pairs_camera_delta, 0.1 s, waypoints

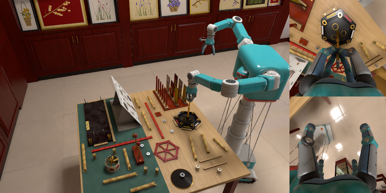R 597 -426 1962, 2 81 59, 86 -31 40, 126, tips 0 -73 123, 72 0 123, 0 72 123, -72 0 123. L 346 26 1587, 2 81 59, 99 -11 12, 0, tips 0 6 122, 6 0 122, 0 -8 123, -8 0 123. Base. Camera 1178, -2 -80 -59

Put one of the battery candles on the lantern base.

R: position x=+0 y=+0 z=-1 rotation rx=-0.3 ry=+0.5 rz=+0.4 index index_x=+0 index_y=+0 index_z=+0 ring ring_x=+0 ring_y=+0 ring_z=+0 | L: position x=-2 y=+0 z=-2 rotation rx=+0.5 ry=+31.8 rz=+23.7 grip=-1 thumb thumb_x=+0 thumb_y=-25 thumb_z=-22 index index_x=-34 index_y=+0 index_z=-34 middle middle_x=-1 middle_y=+37 middle_z=-38 ring ring_x=+37 ring_y=+0 ring_z=-36 | base forward=-1 left=+0 turn_left=+0.0
